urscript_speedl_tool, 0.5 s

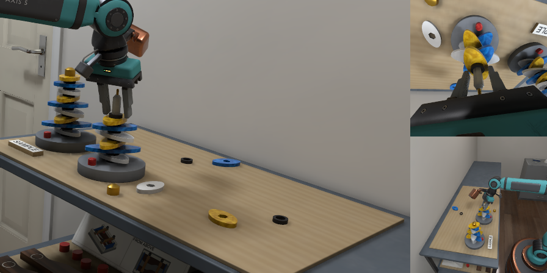R -165 265 1277, 11 94 33, -95 0 32, 42. Base. Camera 417, 3 23 97, 99 -11 0

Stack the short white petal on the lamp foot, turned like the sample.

speedl(in_tool([0.031, -0.002, -0.049, 0.00, 0.00, 0.00]), a=5)
rq_move(122)
set_base([0.000, 0.000, 0.000])
